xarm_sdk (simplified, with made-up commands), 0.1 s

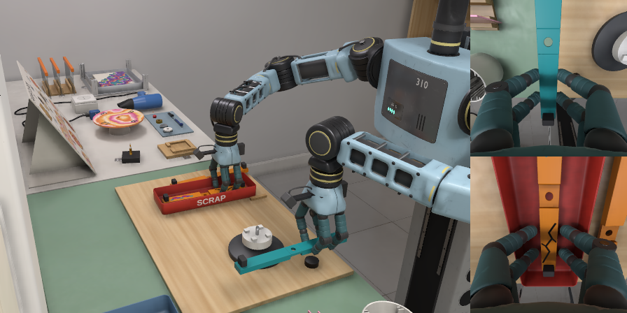R 469 -264 37, 0 0 -100, 7 -100 0, 29, tips 19 -22 131, 19 23 131, -19 23 131, -19 -22 131. L 429 171 139, 0 0 -100, 10 -99 0, 17, tips 19 16 129, 19 -17 130, -19 -17 130, -19 16 130. Base. Camera 868 852 697, -32 -84 -43, -94 35 2
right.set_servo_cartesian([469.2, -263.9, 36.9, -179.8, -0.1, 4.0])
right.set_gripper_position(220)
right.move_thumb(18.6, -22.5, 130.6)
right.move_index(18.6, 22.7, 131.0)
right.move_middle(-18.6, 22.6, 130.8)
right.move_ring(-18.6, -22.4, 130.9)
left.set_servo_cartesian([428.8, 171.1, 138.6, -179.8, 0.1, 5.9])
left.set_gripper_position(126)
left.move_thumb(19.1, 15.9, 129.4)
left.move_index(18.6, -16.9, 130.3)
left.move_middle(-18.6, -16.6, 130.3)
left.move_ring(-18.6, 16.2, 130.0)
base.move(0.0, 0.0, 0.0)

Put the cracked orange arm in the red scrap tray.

right.set_servo_cartesian([469.2, -263.9, 42.2, -179.8, -0.1, 4.0])
right.set_gripper_position(227)
right.move_thumb(18.6, -22.1, 130.2)
right.move_index(18.6, 23.5, 131.3)
right.move_middle(-18.6, 22.7, 130.5)
right.move_ring(-18.6, -23.4, 130.9)
left.set_servo_cartesian([428.8, 170.9, 138.9, -179.8, 0.0, 5.9])
left.set_gripper_position(15)
left.move_thumb(19.2, -14.1, 112.4)
left.move_index(18.6, 30.1, 90.4)
left.move_middle(-18.6, 30.2, 90.4)
left.move_ring(-18.6, -29.0, 94.0)
base.move(-0.2, 0.2, 0.0)
